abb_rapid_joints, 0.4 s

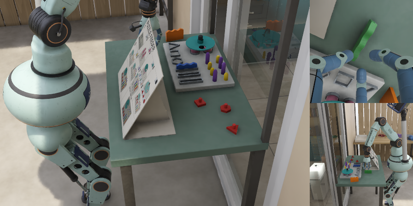R joints -31 28 117 -10 29 -49, 358 221 82, 1 -2 -100, 4 100 -2, 31, tips 0 -23 146, 20 12 147, -20 12 147. Torso joints 284. Base. Camera 219 -1295 978, 7 77 -63, 99 -12 -3
MoveAbsJ [-30.8,28.1,117.1,-9.8,29.0,-48.8], vmax, fine, tool0;
g_MoveTo 31.0;
Set_thumb [0.0,-23.4,146.5];
Set_index [20.2,11.6,146.7];
Set_middle [-20.5,12.0,146.8];
Set_torso [284.5];
Set_base [0.0,0.0,0.0];

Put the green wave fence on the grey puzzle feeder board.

MoveAbsJ [-30.8,28.0,120.4,-9.3,25.5,-49.4], vmax, fine, tool0;
g_MoveTo 31.5;
Set_thumb [0.0,-24.0,146.7];
Set_index [20.5,11.7,146.8];
Set_middle [-20.9,12.2,146.8];
Set_base [-0.1,0.1,0.0];
